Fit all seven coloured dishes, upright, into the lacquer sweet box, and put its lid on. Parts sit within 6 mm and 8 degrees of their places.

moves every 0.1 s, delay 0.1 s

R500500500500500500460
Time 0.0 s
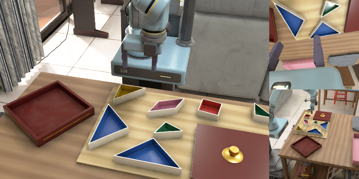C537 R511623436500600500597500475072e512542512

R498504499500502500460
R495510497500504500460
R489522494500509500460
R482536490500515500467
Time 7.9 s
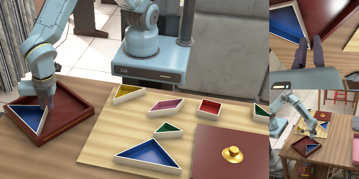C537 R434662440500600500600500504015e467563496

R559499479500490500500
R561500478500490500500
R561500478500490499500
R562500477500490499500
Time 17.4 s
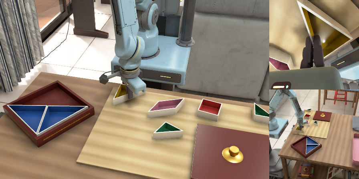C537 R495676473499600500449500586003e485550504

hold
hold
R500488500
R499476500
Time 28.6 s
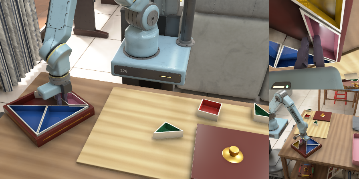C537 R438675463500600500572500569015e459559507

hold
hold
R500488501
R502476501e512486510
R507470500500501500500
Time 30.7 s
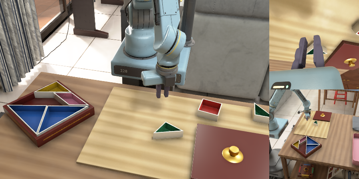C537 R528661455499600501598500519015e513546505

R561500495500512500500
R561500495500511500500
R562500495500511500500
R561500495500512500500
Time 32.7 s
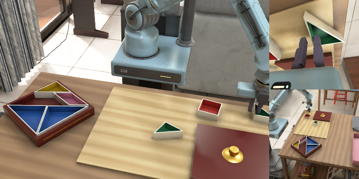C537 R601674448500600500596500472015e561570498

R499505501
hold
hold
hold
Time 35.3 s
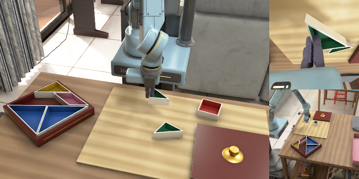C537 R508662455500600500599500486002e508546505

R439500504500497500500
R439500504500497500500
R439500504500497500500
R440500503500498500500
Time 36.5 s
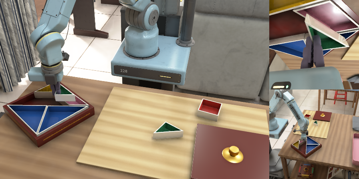C537 R431664461500600501600500498002e466555507

R492502500499499501500
hold
R500500500500500500500
hold
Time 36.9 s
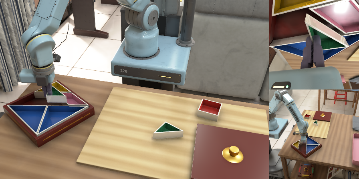C537 R426665461500600500600500499002e463557507

hold
R501502500
R501506500
R500509500
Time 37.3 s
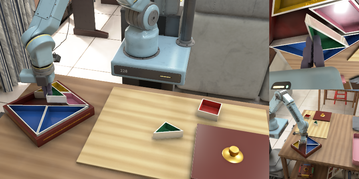C537 R426666461500600500600500499002e462557507

R500511500
R501515500
R502517499
R502514499
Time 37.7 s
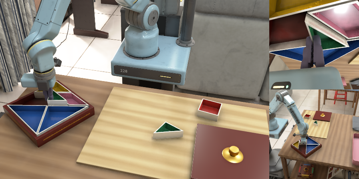C537 R427671461500600500600500499002e461560504

R501508500
R500503500
hold
hold
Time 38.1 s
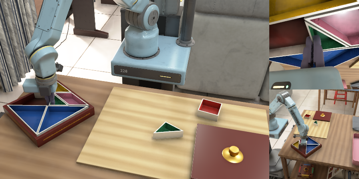C537 R427675461500600500600500499002e460562503

R500500500500500500510
R500500500500500500509
hold
hold
hold
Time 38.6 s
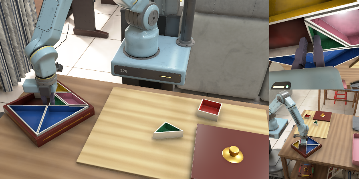C537 R427675461500600500600500499015e460562503

hold
R501488500
R503475500
R508470499500501500500
R514474499
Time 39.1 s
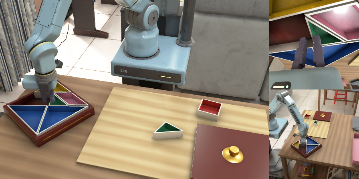C537 R428670461500600500600500498015e462559505

R529481499500503500500
R544488499500504500500
R556495498500505500500
R562499499500506500500
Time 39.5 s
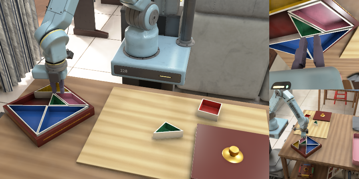C537 R440661460500600500600500494015e472552508

R566500499500506500500
R566500498501506499500
R565500498501506499500
R565500498500505500500
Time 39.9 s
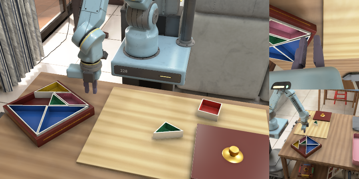C537 R468661460500600500599500485015e487547508

R566500499500505500500
R567500499500506500500
R566500498500506500500
R564501498500506499500
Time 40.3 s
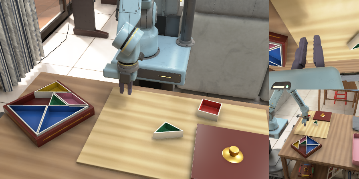C537 R497661459499600500597501477015e503544507

R565501498500506499500
R565500499500506500500
R565502499500506500500
R563505498500506500500
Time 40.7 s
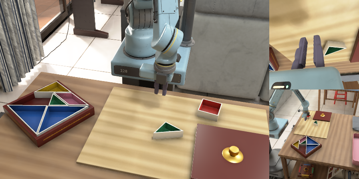C537 R526661458500600500595501468015e519545507

R558509498500505499500
R551512499500504499500
R535511499500503500500
R522509499500502500500
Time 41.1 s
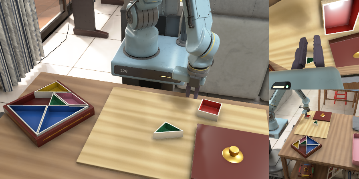C537 R551665457500600500592500460015e533550505

R509504500
R502501500
hold
hold
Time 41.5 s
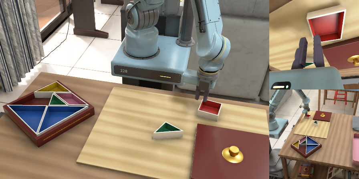C537 R557667457500600500591500459015e537552503

R499508500
R499517500
R499521500
R498519501500500500485
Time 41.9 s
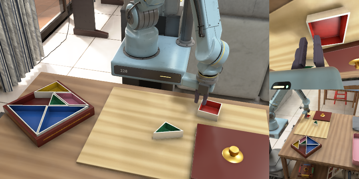C537 R557672457500600500591500459015e538554501

R498512501
R498505500
hold
hold
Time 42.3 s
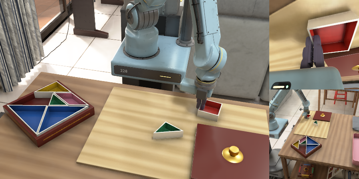C537 R556676457500600500591500459003e539556498

hold
R500488500
R499476500
R493471501
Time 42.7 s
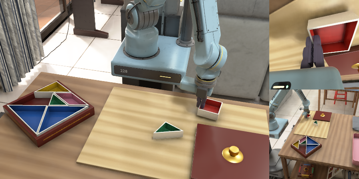C537 R556672457500600500591500459002e539555499

R486474501501499500500
R472481501501498500500
R459489502500496500500
R448495502500496499500
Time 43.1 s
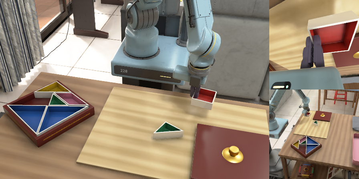C537 R547663458500600501592501461002e532549505

R443498502500496500500
R440500502500495500500
R440500503500495500500
R439500503500495500500
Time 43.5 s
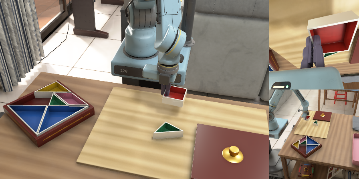C537 R522662459500600501595500468002e518545506

R441500502500495500500
R440500502500496501500
R439500503500496501500
R440500503500495500500
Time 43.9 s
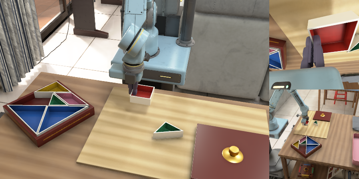C537 R495662460500600501597500475002e503545507

R441499502500495500500
R440499502499496500500
R441500503499496500500
R440500503500495500500
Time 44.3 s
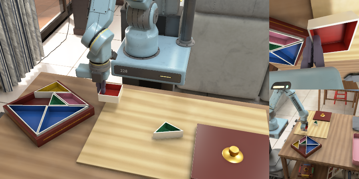C537 R468662462500600500598500482002e489546508

R441500503500495501500
R440500503500495501500
R440500503500495500500
R440501502500496500500
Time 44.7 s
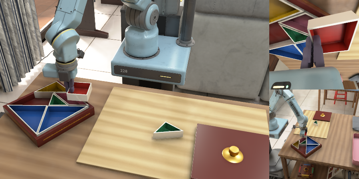C537 R441662463500600501599500490002e474550509

R442502502500496500500
R447505502500496500500
R455507502500496500500
R467506502
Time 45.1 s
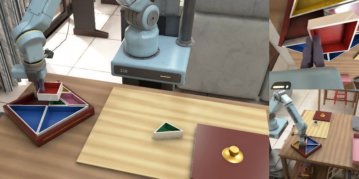C537 R417664464500600501600500496002e459557509

R481504501499499501500
R492502500
R498501500500500500500
hold
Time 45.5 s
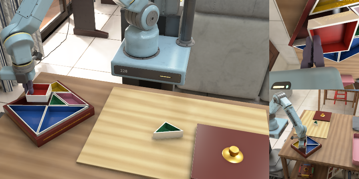C537 R409666465499600500600501498002e453562509

hold
R501503500
R500506500
R500508500
R500510500
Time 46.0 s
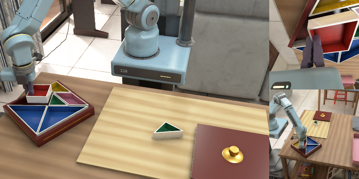C537 R409667465500600501600500498002e453563508

R501515499
R501518499
R501514499
R500507499
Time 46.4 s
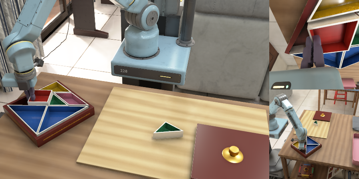C537 R410673464500600501600500498002e451566506

R500503500
hold
hold
hold
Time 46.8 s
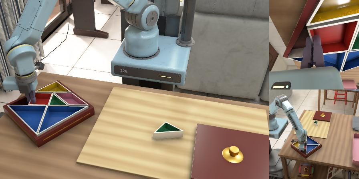C537 R410675464500600500600500498002e450567506

R500500500500499500510
R500500500500499500509
hold
hold
hold
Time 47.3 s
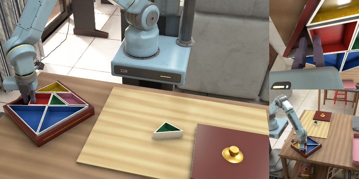C537 R410675464500600500600500499015e450567506

hold
R501487500
R502475500
R507470498500498500500
R513474495500494499500
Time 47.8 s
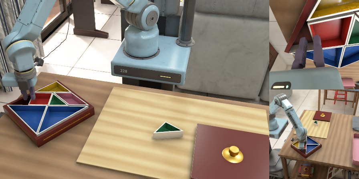C537 R410670464500600500600500499015e452564508

R526481491500489500500
R539488487500484500500
R550495483500479500500
R556499482500476500500
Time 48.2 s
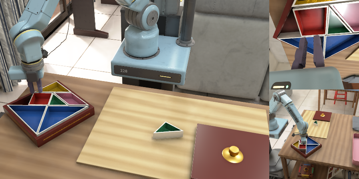C537 R421661461500600500599500515015e459557509

R559500481500476500500
R559500480501476500500
R559500480500475500500
R558500481500476500500
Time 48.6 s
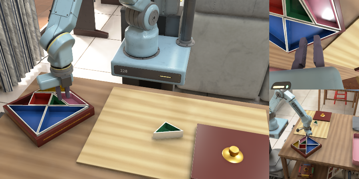C537 R446661452500600501587500549015e470554506

R558500481500476500500
R559500481500476500500
R557500481500476500500
R558500481500476500500
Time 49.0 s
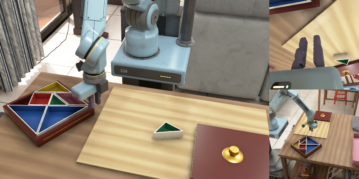C537 R472661443499600500563500578015e479553501

R559500480500476500500
R558500481500476499500
R559503480500475499500
R557506481500476500500
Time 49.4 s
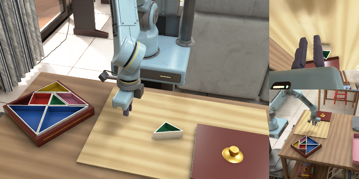C537 R498661435499600500530500595015e489555495

R553509483500479500500
R544511486499482500500
R530511490499487500500
R518508494500492500500
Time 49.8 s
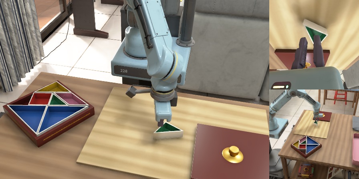C537 R521665427499600500497500600015e498562486

R507504497
R502502499
hold
hold
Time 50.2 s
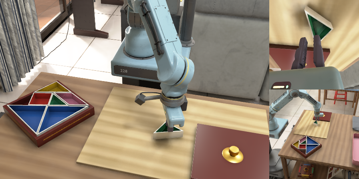C537 R525667425499600500490500600015e500564483

R500508500
R500515500500500499500
R500515499
R500510498500500500485
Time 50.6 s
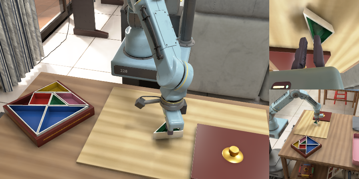C537 R525671425500600500490500599015e500566482

R500505498
R500502498
hold
hold
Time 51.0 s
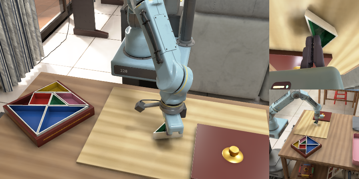C537 R525673424500600500490500599002e500568480

hold
hold
R500489500
R499477501500501500500
R494471502500504500500
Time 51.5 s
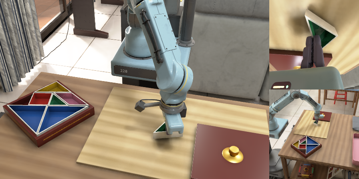C537 R525671424500600500490500599002e500567481

R487474504500507500500
R474481508500514500500
R461489512500522500500
R451495514500527500500
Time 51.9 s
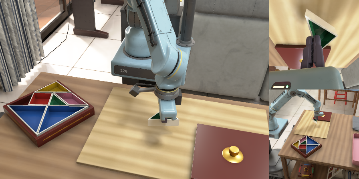C537 R519661427499600500503500600002e497560488

R445499517500530500500
R444500517500531500500
R442500518500533500500
R443500518501532500500
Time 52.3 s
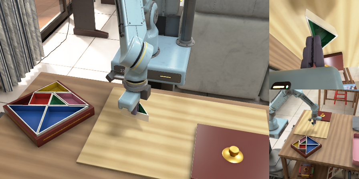C537 R496659434499600499546501589002e489555495

R443500517501532500500
R444500517500532500500
R444500517500532501500
R444500517500531501500
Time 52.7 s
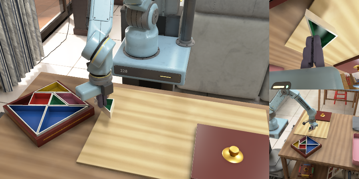C537 R471659442500600500583500556002e481553501

R444500517500531500500
R444500518500532500500
R445500517500531500500
R443500517500532500500
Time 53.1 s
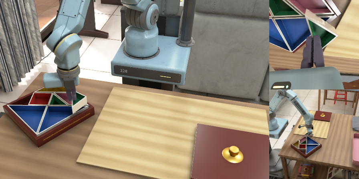C537 R446659450500600500599500510002e473554504

R443500517500532500500
R444501517501531500500
R445502517500530500500
R449505516500528500500
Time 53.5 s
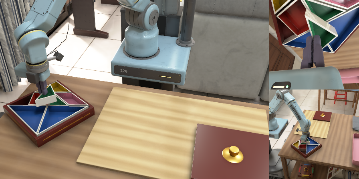C537 R421660457500600501592500462002e464558504

R457507513500525500500
R470507508500518501500
R482505506500510501500
R492502503
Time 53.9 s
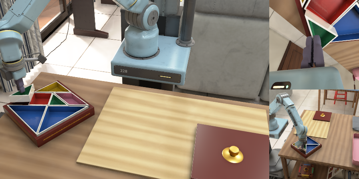C537 R402662463500600501572500431002e455564503

R498500500500501500500
hold
hold
R500503500
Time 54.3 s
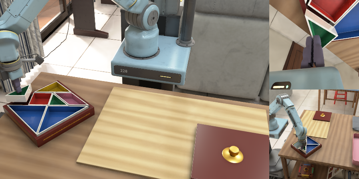C537 R400663464500600501570501428002e454565503

R500506500
R500509500
R501511501
R501515500
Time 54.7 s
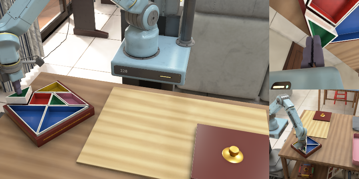C537 R400665464500600501570501428002e454566503

R500518500
R499514500
R500508500
hold
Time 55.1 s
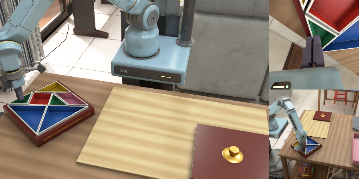C537 R400672464500600501570501428002e452569501

hold
R500501500500500499510
R500501500500500499509
hold
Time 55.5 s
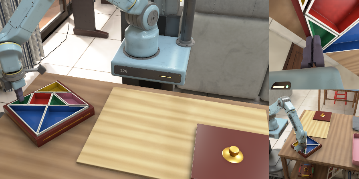C537 R400673464500600501570500428003e451570501

hold
hold
hold
R500490500500500500529
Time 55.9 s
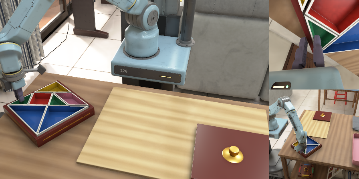C537 R400673464501600501570500428015e451570501

R502479499
R507475497
R514478495
R528484490
